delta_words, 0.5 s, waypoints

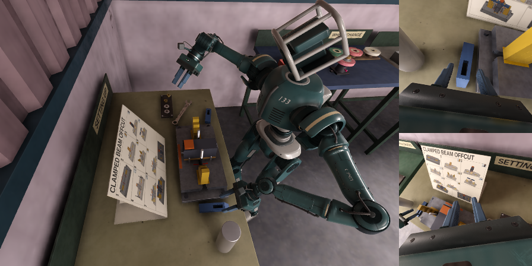R -70 531 758, -53 69 -49, -67 1 74, 29. L 149 843 347, -71 70 -6, -9 -1 100, 54. Base. Camera 896, 4 75 66, 100 -5 0

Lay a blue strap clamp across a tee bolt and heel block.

R down 1 tipaway 0 L left 15 down 37 near 1 tipaway 0 B500500500
